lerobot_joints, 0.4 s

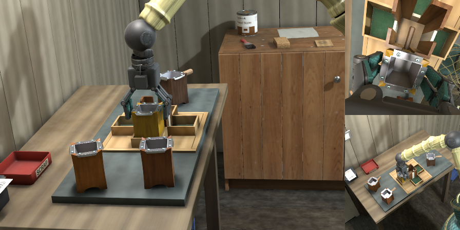R joints 147 18 12 104 -30 -48 128, 737 -252 116, 1 0 -100, -96 29 -1, 98. Torso joints 518. Camera 775 1277 727, -7 -92 -38, -99 10 -8
{"j1.pos": 146.5, "j2.pos": 17.8, "j3.pos": 12.4, "j4.pos": 104.1, "j5.pos": -29.7, "j6.pos": -48.3, "j7.pos": 128.2, "grip.pos": 87, "t1.pos": 518.1}

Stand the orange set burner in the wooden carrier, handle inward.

{"j1.pos": 150.3, "j2.pos": 18.5, "j3.pos": 14.6, "j4.pos": 101.1, "j5.pos": -28.6, "j6.pos": -55.6, "j7.pos": 127.2, "grip.pos": 87, "t1.pos": 518.3}
